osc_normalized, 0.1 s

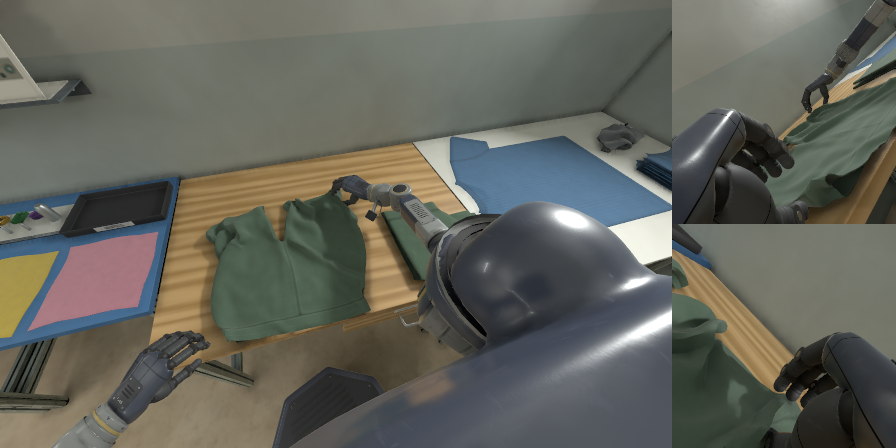R 595 -398 149, 53 22 -82, 76 30 57, 33, tips 15 22 124, 21 71 125, 4 70 125, -12 70 122, -28 74 109. L 340 142 198, 28 -61 -74, -32 67 -67, 31, tips 15 -24 124, 21 -70 125, 4 -70 125, -12 -70 122, -28 -72 109. Base. Head -34 52. Camera 95 -43 769, 51 -35 -78, -56 -83 0

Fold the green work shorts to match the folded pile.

[0.000, 0.000, 0.000, 0.000, 0.000, 0.000, 0.46, 0.000, 0.000, 0.000, 0.000, -0.006, 0.000, 0.000, -0.009, 0.000, 0.000, -0.012, 0.000, 0.000, -0.014, 0.000, 0.000, 0.000, 0.000, 0.000, 0.000, 0.000, 0.36, 0.000, 0.000, 0.000, 0.000, 0.000, 0.000, 0.000, 0.000, 0.000, 0.000, 0.000, 0.000, 0.000, 0.000, 0.000, 0.000, 0.000, 0.000, 0.000, 0.000]
